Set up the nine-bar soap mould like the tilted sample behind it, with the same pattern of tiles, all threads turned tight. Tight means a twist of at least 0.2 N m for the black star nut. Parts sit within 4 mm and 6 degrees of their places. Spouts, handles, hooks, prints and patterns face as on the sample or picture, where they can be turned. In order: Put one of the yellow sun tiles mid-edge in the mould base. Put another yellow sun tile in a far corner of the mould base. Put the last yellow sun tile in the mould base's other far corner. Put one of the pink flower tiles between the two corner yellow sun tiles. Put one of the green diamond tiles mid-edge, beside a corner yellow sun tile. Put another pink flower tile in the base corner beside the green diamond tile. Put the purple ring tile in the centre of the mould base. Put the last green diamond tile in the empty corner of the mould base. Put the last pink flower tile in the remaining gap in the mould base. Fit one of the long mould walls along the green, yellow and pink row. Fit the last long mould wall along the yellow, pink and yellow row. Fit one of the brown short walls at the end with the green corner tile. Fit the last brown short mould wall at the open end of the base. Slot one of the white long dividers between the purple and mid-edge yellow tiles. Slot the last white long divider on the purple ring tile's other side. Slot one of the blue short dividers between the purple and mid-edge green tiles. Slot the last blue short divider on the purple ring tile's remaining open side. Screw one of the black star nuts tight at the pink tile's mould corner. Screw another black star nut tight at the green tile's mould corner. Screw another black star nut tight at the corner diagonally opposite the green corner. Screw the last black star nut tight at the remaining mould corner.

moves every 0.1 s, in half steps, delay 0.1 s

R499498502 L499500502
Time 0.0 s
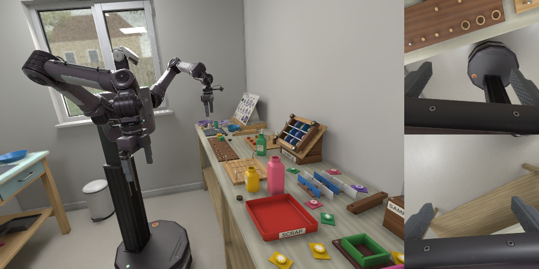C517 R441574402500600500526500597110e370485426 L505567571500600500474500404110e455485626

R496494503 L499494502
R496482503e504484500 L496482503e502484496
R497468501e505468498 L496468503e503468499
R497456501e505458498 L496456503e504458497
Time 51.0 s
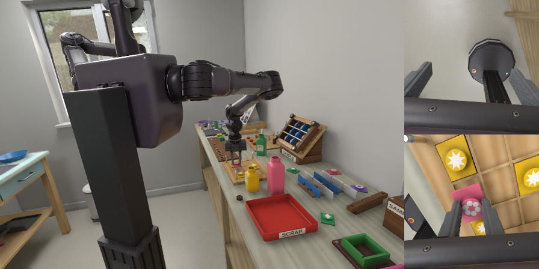C517 R534624503500600500599500487028e559518444 L420540539500600500592500461110e359458496

R501516498
R499520497
R498522499
R499524497
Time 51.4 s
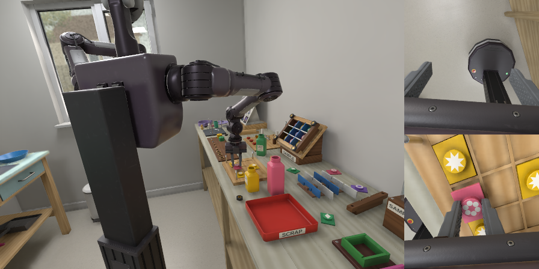C517 R534628503500600500599500488028e559520444 L420540539500600500592500461110e359458496

R499522497
R498512499
hold
hold
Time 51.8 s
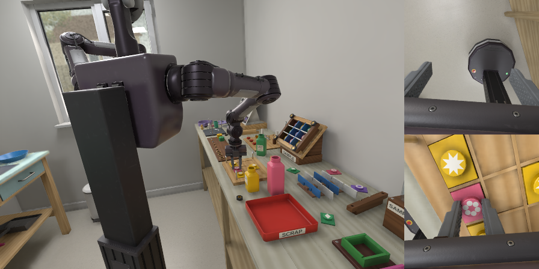C517 R534632503500600500599500487028e557522445 L420540539500600500592500461110e359458496

R501500498500500500514
hold
hold
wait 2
R499498497
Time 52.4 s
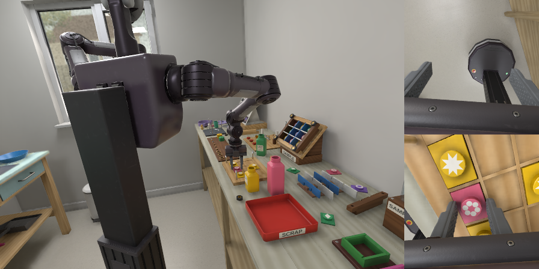C517 R534632503500600500599500487042e557522445 L420540539500600500592500461110e359458496

hold
hold
hold
R499476497
R504452496
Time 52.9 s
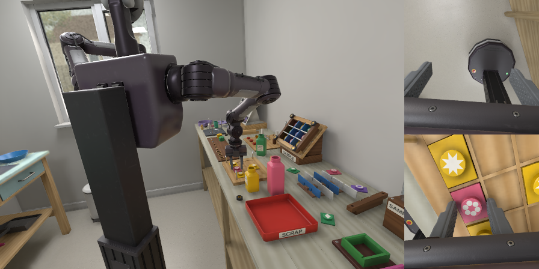C517 R534632503500600500599500488042e557522445 L420540539500600500592500461110e359458496

R528436489500506500500
R556432477499514502500
R585446464499522502500
R605466452500530500500
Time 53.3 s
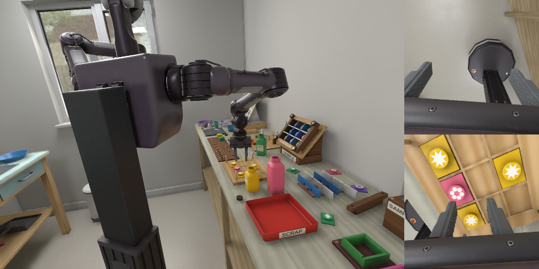C517 R543618500500600500598500480042e562516439 L420540539500600500592500461110e359458496

R610482441500536500500
R608490436500542500500e521488436
R603496428500546500500e515488434
R596498420501550498500
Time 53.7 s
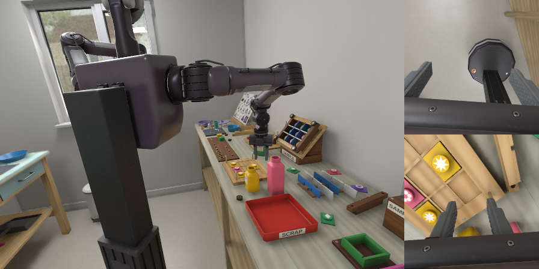C517 R567615487499600500588501453042e568513423 L420540538500600500592500461110e359458495

R588498410499554497500
R581500404498558499500
R571498399500558500500
R562498390500558500500
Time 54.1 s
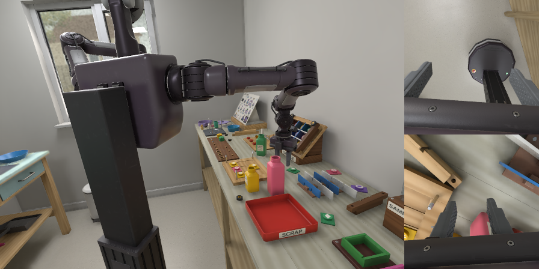C517 R586615468500600500561500421042e570512406 L420539538500600500592500461110e359458496

R551498385501558498500
R541498382501556498500
R529498380498552499500
R519498377498548499500
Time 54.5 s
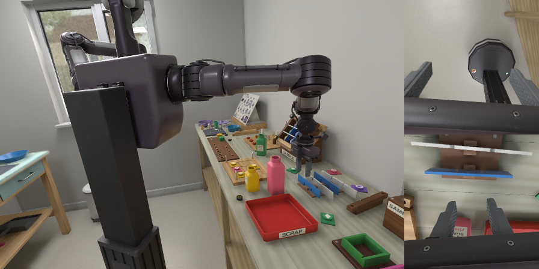C517 R597615442500600501522501402042e568510386 L421539538500600500592500461110e359458496

R511502376500542500500e467492423
R503506377500538500500e462494428
R495514384500532500500e465494436
R491520397500524500500e469492451
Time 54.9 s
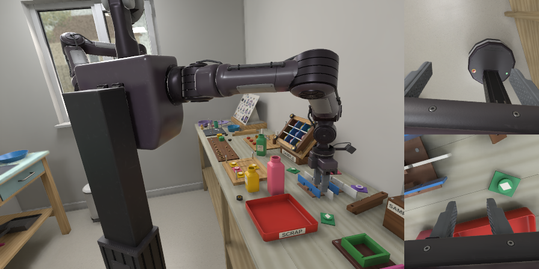C517 R600616415500600500490500400042e560508368 L420539538500600500592500461110e359458496

R490526430500514500500
R494526463498508499500
R498516486
hold
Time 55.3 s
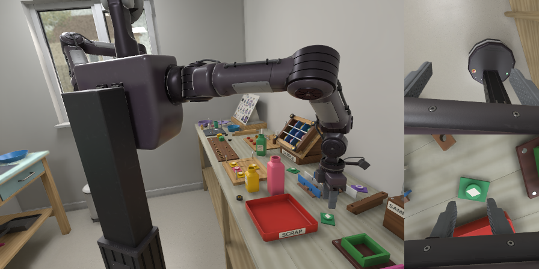C517 R599622402500600500480500402042e556507361 L420539538500600500592500461110e359458496

hold
hold
hold
R496498498
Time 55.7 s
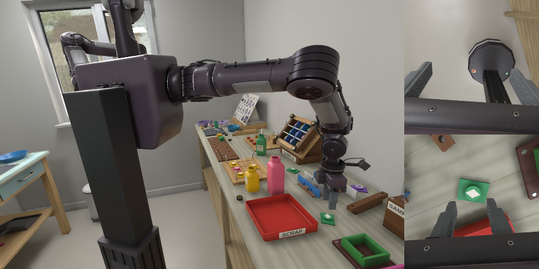C517 R599622402500600500480500402042e556507361 L420539538500600500592500461110e359458496

R496498500
R494500499
hold
hold
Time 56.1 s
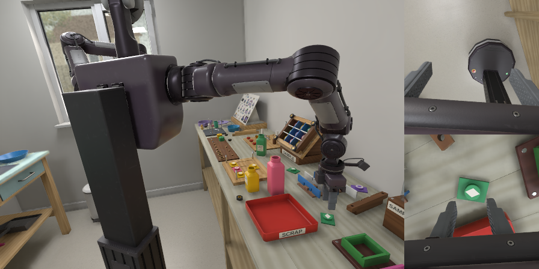C517 R598622402500600500480500402042e556507361 L420540538500600500592500461110e359458496

hold
R499512497
R500530496
R499546497
R498552499
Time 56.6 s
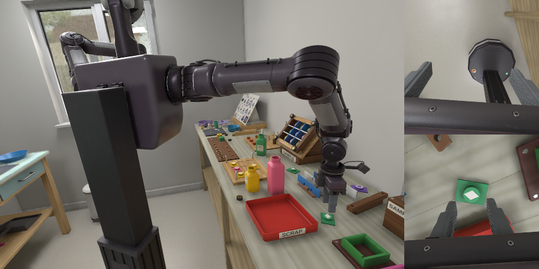C517 R598626402500600500480500402042e557507363 L420539538500600500592500461110e359458496

R498542499
R496526498
R496512498503500499500
R496502498
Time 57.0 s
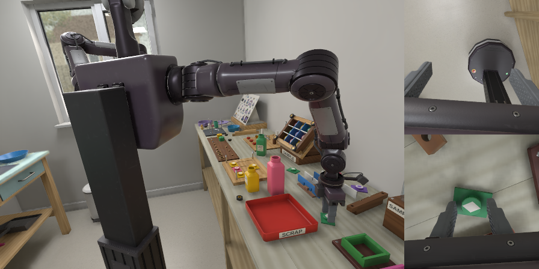C517 R599635402500600500480500402042e561509369 L421540539500600500592500461110e359458496

hold
hold
hold
hold
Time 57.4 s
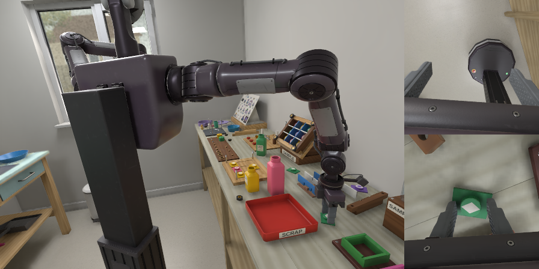C517 R598636401500600501480501402042e561509369 L420539538500600500592500461110e359458496

R499498502
hold
hold
hold
R498498499500500500482
